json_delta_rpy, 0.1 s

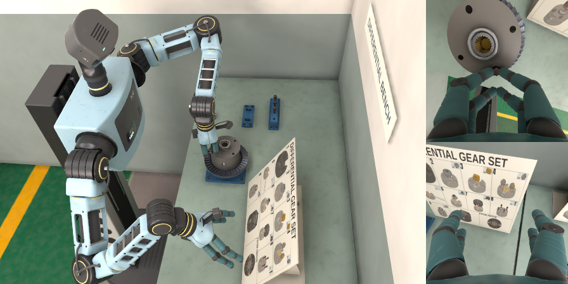R 468 -341 260, 69 19 -70, 27 -96 0, 112, tips 18 -66 131, 19 65 131, -19 65 132, -19 -66 131. L 343 52 137, 0 0 -100, 35 -94 0, 7, tips 18 11 131, 19 -13 131, -19 -6 129, -19 6 129. Base. Camera 576 -836 1223, -16 64 -75, 99 14 -8

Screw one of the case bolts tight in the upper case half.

{"left": {"position": {"x": 0.9, "y": 4.1, "z": 0.0}, "rotation": {"roll": 0.0, "pitch": 0.0, "yaw": -12.7}, "grip": 0.00}}
